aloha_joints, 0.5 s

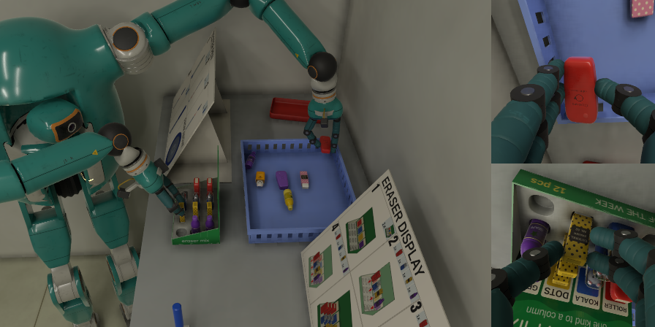R joints 89 10 -76 98 58 -67 -67, 342 232 62, 22 46 -86, -97 10 -20, 20, tips 0 -17 145, 12 22 146, -12 19 145. L joints 65 116 -88 90 -74 56 -139, 301 681 84, 11 15 -98, -60 -78 -18, 23, tips 0 27 144, 12 -15 157, -12 -13 157. Torso joints 485. Base. Camera 1104 35 862, -68 34 -65, 43 90 2
[1.135, 2.019, -1.529, 1.577, -1.295, 0.978, -2.430, 0.19, 0.000, 0.027, 0.144, 0.012, -0.015, 0.157, -0.012, -0.013, 0.157, 1.552, 0.171, -1.334, 1.703, 1.010, -1.161, -1.176, 0.16, 0.000, -0.017, 0.145, 0.012, 0.022, 0.146, -0.012, 0.019, 0.145, 0.485, 0.000, 0.000, 0.000]

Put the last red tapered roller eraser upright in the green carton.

[1.139, 2.025, -1.518, 1.580, -1.294, 0.997, -2.430, 0.07, 0.000, 0.024, 0.144, 0.012, -0.012, 0.157, -0.012, -0.009, 0.156, 1.592, 0.195, -1.291, 1.740, 1.057, -1.201, -1.171, 0.19, 0.000, -0.021, 0.145, 0.012, 0.021, 0.146, -0.012, 0.020, 0.146, 0.485, 0.000, 0.000, 0.000]
